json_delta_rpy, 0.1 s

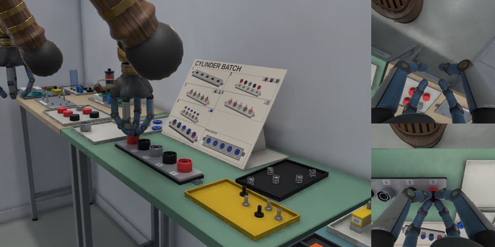R 522 137 59, 0 0 -100, 71 70 0, 16, tips 0 -18 178, 18 0 178, 0 18 178, -18 0 178. L 286 660 123, 0 0 -100, -96 26 0, 47, tips 0 33 179, 33 0 179, 0 -34 179, -34 0 179. Base. Camera 11 -828 371, 58 77 -26, 80 -60 1

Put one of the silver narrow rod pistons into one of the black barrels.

{"right": {"position": {"x": 0.1, "y": -0.3, "z": 0.5}, "grip": 0.10}}
